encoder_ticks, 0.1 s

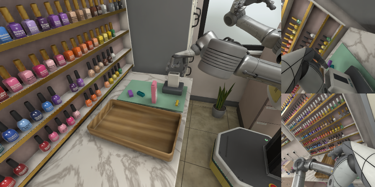R joints 93 56 -16 123 -86 74 -63, 332 14 437, -17 90 -40, 98 18 -1, 104, tips 9 -10 133, 25 112 135, 7 113 135, -11 113 131. L joints 104 54 -90 128 58 -103 97, 622 158 136, 15 40 -90, -96 -16 -23, 47, tips 12 -7 134, 16 -95 135, 7 -47 76, -11 -45 67. Torso joints 503. Base. Camera 411 856 534, 44 -67 -60, -86 -50 -9
3111,2689,1867,3451,1075,2895,1335,104,9,-10,133,25,112,135,7,113,135,-11,113,131,3229,2667,1023,3501,2707,874,3149,47,12,-7,134,16,-95,135,7,-47,76,-11,-45,67,503,0,0,2048

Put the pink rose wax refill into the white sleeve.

3112,2688,1866,3450,1074,2896,1335,104,9,-10,133,25,112,135,7,113,135,-11,113,131,3249,2697,1046,3471,2741,883,3090,38,13,-14,134,16,-85,135,7,-47,81,-11,-43,71,503,0,0,2048
